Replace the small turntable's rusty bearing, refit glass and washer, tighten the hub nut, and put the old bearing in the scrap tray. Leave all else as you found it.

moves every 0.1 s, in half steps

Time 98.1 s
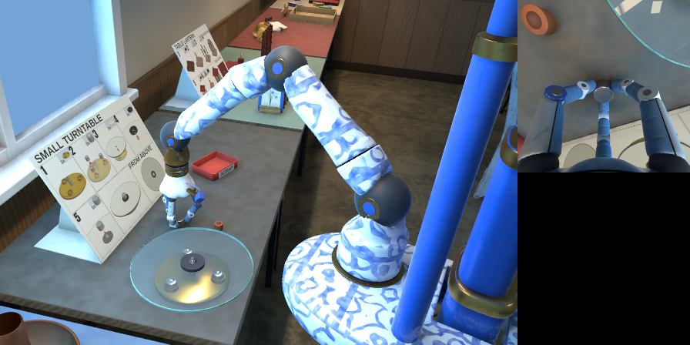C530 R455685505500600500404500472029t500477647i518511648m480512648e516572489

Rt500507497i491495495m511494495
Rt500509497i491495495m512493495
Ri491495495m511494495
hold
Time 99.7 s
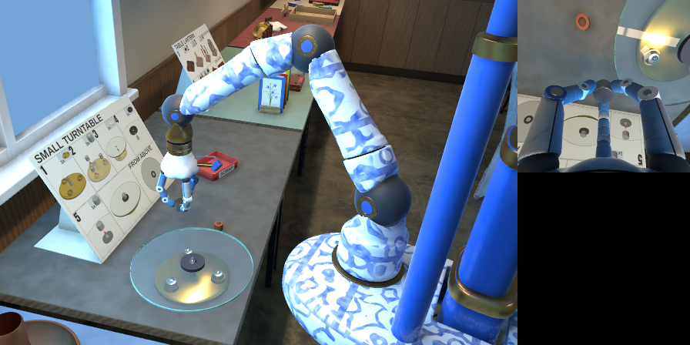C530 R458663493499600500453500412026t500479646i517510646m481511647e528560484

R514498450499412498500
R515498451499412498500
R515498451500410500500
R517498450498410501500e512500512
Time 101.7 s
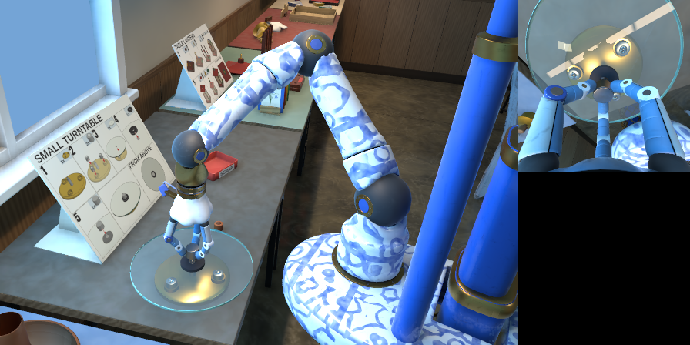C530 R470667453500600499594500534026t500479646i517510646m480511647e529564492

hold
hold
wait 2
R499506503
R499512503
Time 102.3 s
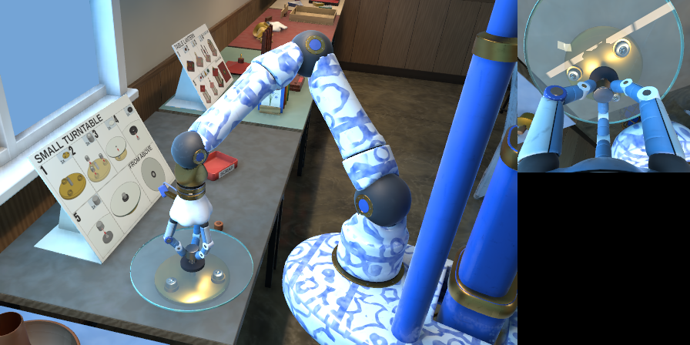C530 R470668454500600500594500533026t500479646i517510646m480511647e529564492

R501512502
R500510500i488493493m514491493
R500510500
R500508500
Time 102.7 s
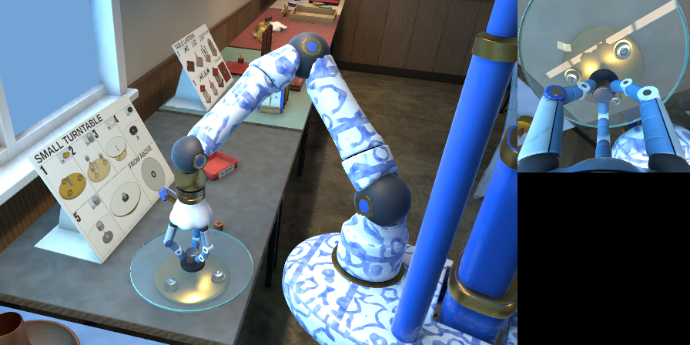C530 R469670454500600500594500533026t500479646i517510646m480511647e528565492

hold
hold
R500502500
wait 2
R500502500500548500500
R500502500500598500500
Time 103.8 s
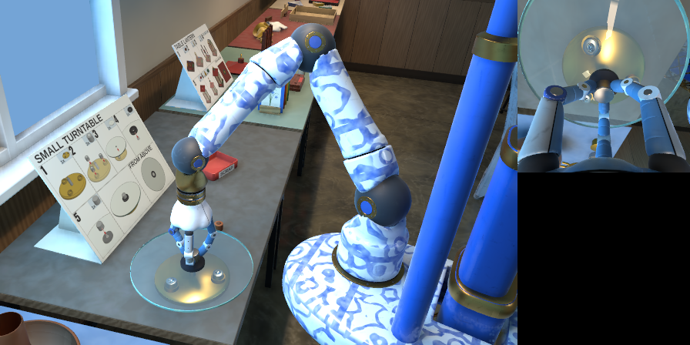C530 R470670454500600500578500438026t500479646i518510646m481512646e528558481

R500500500500618500500
R500500500502618499500
R500502500502618499500
R498502501500618500500
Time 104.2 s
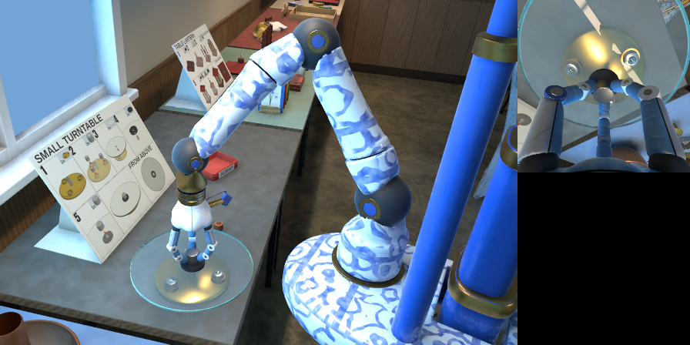C530 R470670454500600500502500400026t500479646i518510646m482512646e528554472

R498500501500620500500
R499500503500620500500i486494494m512489493
R499502503500618500500
R499502503500618500500e495496477
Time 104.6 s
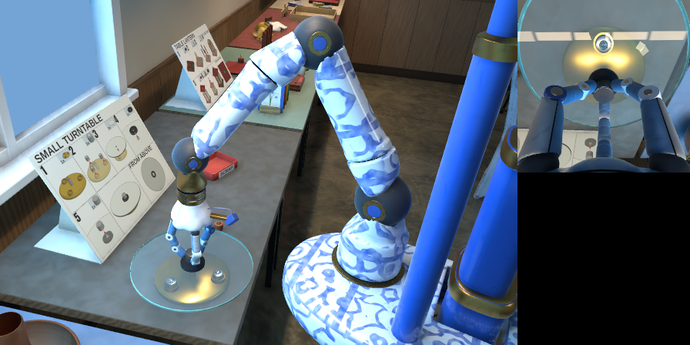C530 R470670454499600500431499428026t500479646i518510646m482512646e528551464

R499502503502620499500
R499502503501618497500
R501500502500620500500
R501500502500620500500i485495494m511488494
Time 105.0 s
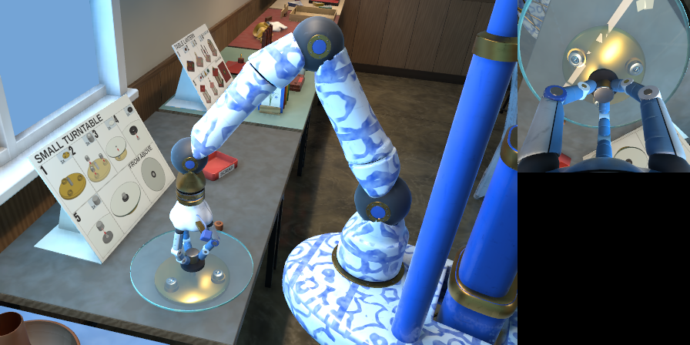C530 R469670453500600500402500518026t500479646i518510646m482511646e527550458

R501502502502620499500
R501502502502618499500
R501500502502618499500
R502502503500618500500
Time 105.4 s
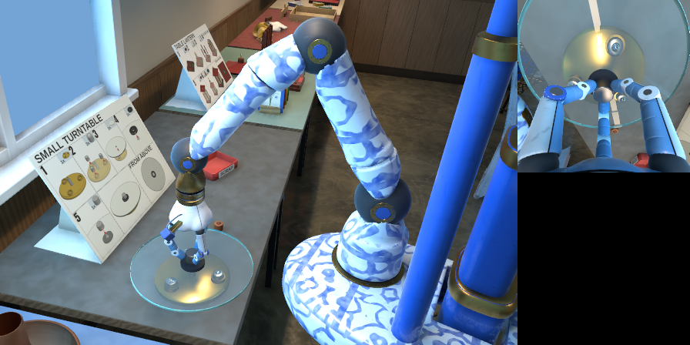C530 R469670453500600500452500588026t500479646i518510646m481511646e526550452

R502502503500620500500
R503500501502620499500
R503502501502618499500
R503502501502618499500
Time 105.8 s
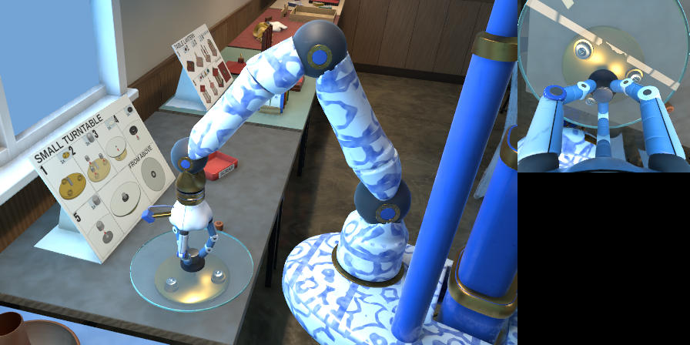C530 R469670454500600500537501593026t500478646i517510646m481510647e526550447

R503500501502620499500
R502502499502620499500
R502502499500618500500e498504480
R502500499500610500500m514491493
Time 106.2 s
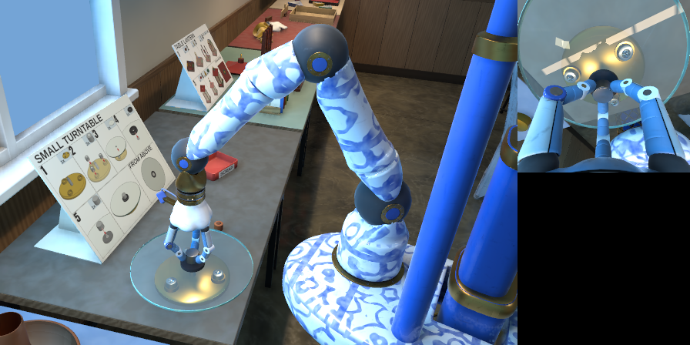C530 R469670454500600500596501530026t500478646i517510646m480510647e526550442

R500500500502568499500
R499502498502526499500
hold
R500500500
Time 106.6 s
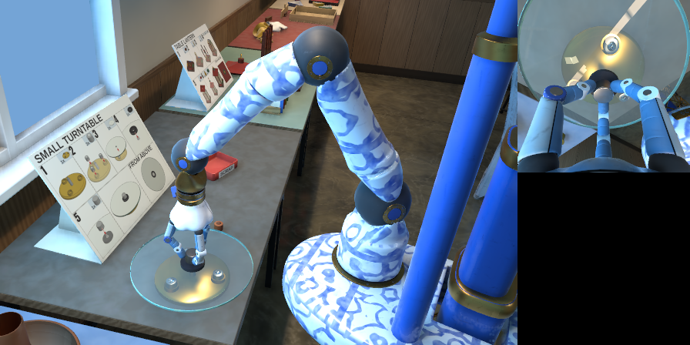C530 R469670454500600500600500499026t500479646i517510646m481511647e526551439

Rt500508497i490496496m510492495
R500502500500498500500t500503499i497499499m504497499
Rt500499500i501500500m499500500
Rt500499500i501501500m499501500
Rt500498500i501501500m499501500
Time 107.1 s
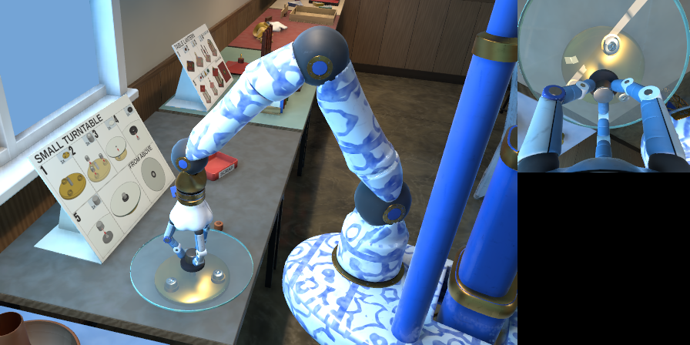C530 R469670454500600500600500500030t500477646i519511646m479512647e526551440

Rt500498500i502501500m498501500
R500500500500490500500t500497500i503501500m497501500
R500500500500450500500t500498500
R500500500500408500500i503502500
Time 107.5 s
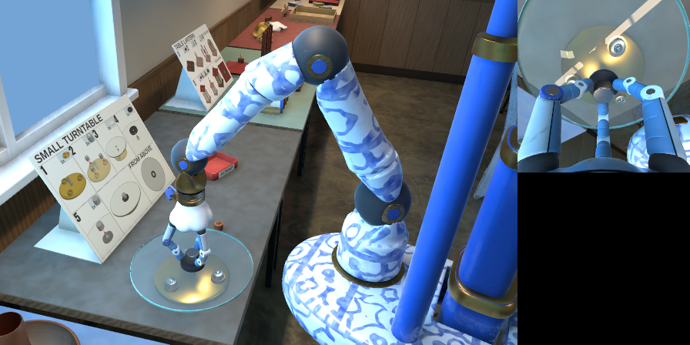C530 R469671454500600500597500524035t500474646i521512647m476513647e525551440

R500500500498386501500m500501500
R500498500497380499500t500499500
R501498502499382498500
R500500500500382500500
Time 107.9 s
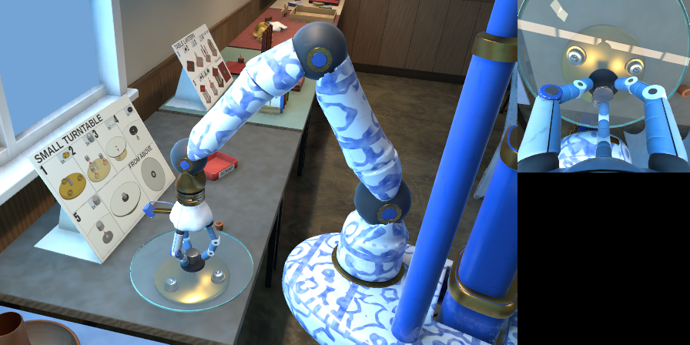C530 R469671454500600500543500590038t500473646i523514647m477514647e526550446

R500500500498382501500
R500500500498380501500
R500500500498380501500
R500500500497382499500
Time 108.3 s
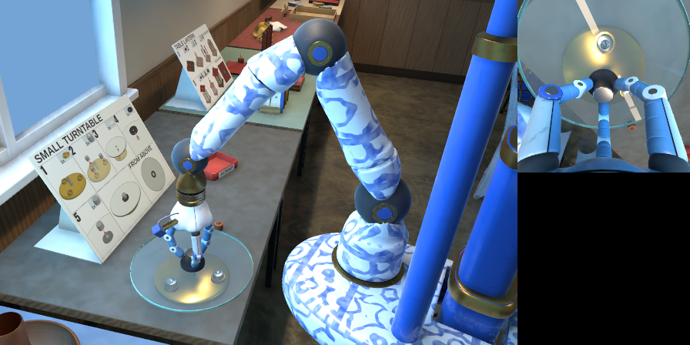C530 R469671454500600500457500590038t500473646i523514647m477514647e526550451

R501500502499382498500
R501500502500382500500
R500500500498382501500
R500500500498382501500
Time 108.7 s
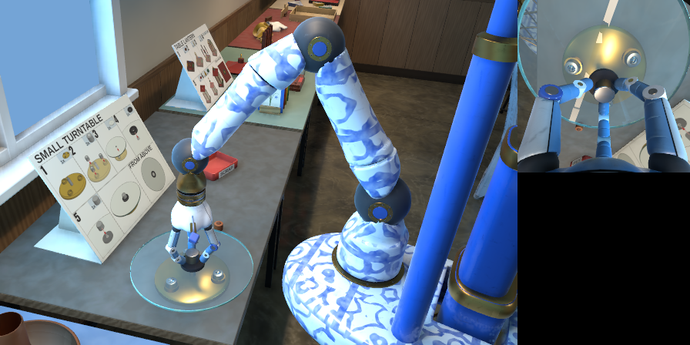C530 R469671454500600500403500525038t500473646i523514647m477514647e527550457

R500500500500382500500e500506535
R502500499500382500500
R500500500500380500500
R500500500499382498500
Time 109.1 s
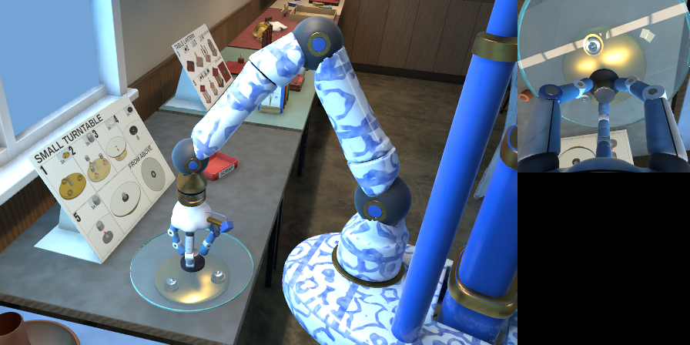C530 R470671454500600500419500441038t500473646i523514647m477514647e527551464

R500500500499382498500
R500500500498382501500
R500500500498382501500
R500500500500380500500
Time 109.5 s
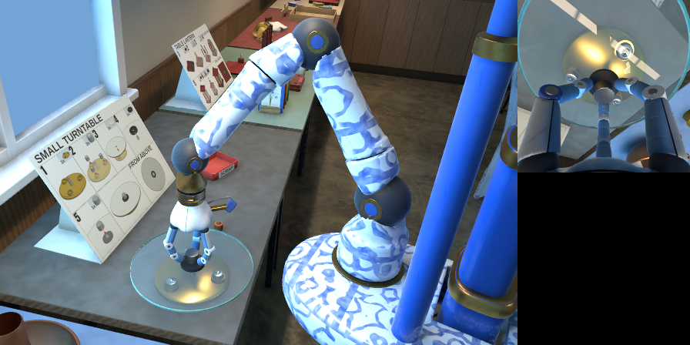C530 R470671454500600500494500400038t500473646i523514647m477514647e527554471

R500500500500382500500
R500498500500382500500
R500500500498382501500
R500500500498380501500
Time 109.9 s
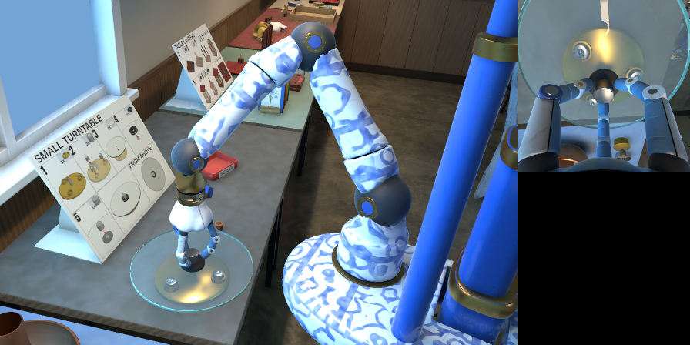C530 R469671454500600500574500432038t500473646i523514647m477514647e527557479

R501500502500380500500e501528548
R500500500501382502500
R500500500498382501500
R500500500500390500500
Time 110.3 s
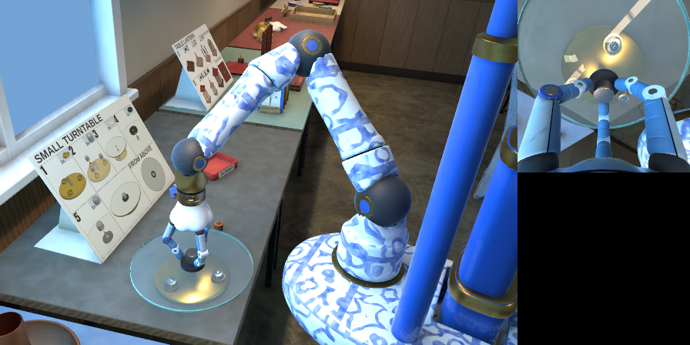C530 R470671454500600500599500514038t500473646i523514647m477514647e527564489

R500500500500430500500
hold
hold
R500500500500500500500
hold
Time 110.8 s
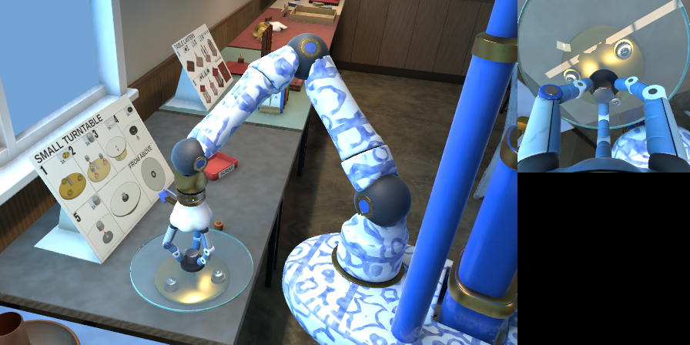C530 R470671454500600500594500534038t500473646i523514647m477514647e527566492

hold
R503500501500502500500t500502500i498498500m503498499
Rt500504500i496497500m505497499
Rt500504500m505497500
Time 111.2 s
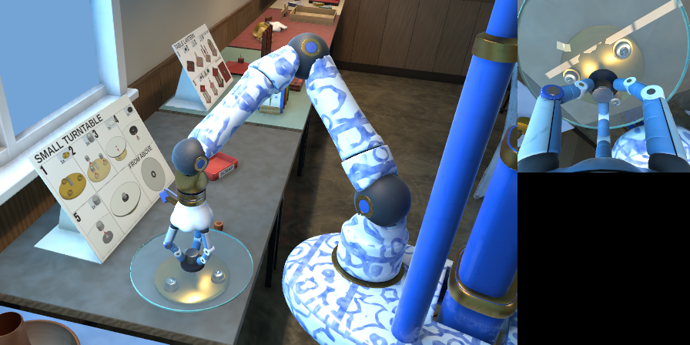C530 R470671454500600500594500533032t500475646i521512647m480512646e527566492

Rt500504500i496497500m504498500
Rt500499500i496498500m499500500
R500500500500508500500i495498500
R500500500500550500500t500504499i496498498m506497498
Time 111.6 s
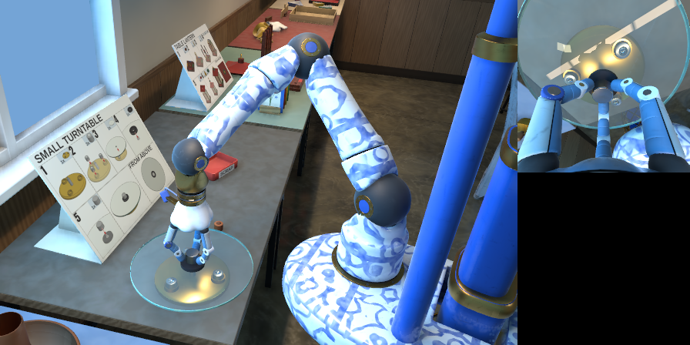C530 R470671454500600500595500531030t500475647i518510647m480512647e527566492

R500500500500594500500t500509497i492496496m510494496
R502500499500614500500t500507498i493497496
R502498499500618500500t500507498i491496496m510493496
R500498500500620500500t500508497i490496495m510493495
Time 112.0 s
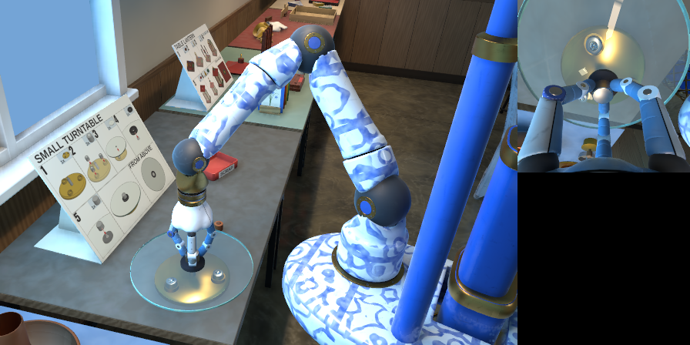C530 R470671454500600500585500447027t500477647i518509646m481511647e528560483

R500500500502620499500t500509497i488496495m511492495
R500498500502620499500t500510496i487495494m513491494
R500498500500618500500
R501500502500618500500t500509496
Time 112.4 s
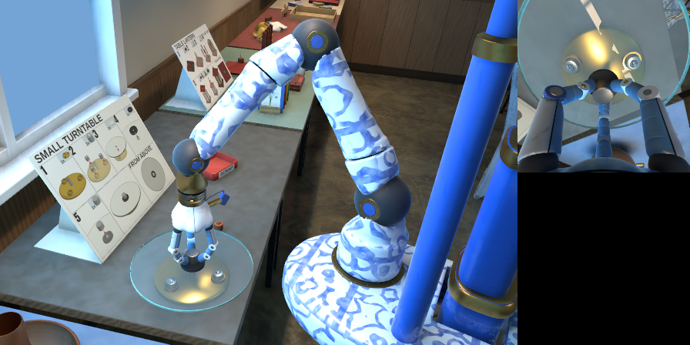C530 R470671453499600500512500401026t500478646i518510646m481512647e528555474

R501500502500620500500
R500498500502618499500
R501498502501618497500
R501500502499618498500e497494476
